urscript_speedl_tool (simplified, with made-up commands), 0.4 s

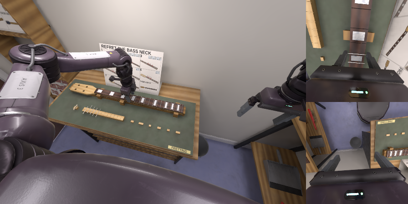R 379 375 200, 0 100 0, -96 0 27, 110. L -147 605 472, 0 100 0, 26 0 97, 59. Base. Head 16 54. Camera 679, 0 82 58, 100 0 0

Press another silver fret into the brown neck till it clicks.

right: speedl(in_tool([0.004, 0.000, -0.001, 0.00, 0.00, 0.00]), a=5)
right: rq_move(0)
left: speedl(in_tool([0.019, -0.019, -0.018, 0.00, 0.00, 0.00]), a=5)
left: rq_move(208)
set_base([0.000, 0.000, 0.000])
set_head([0.00, 0.00])
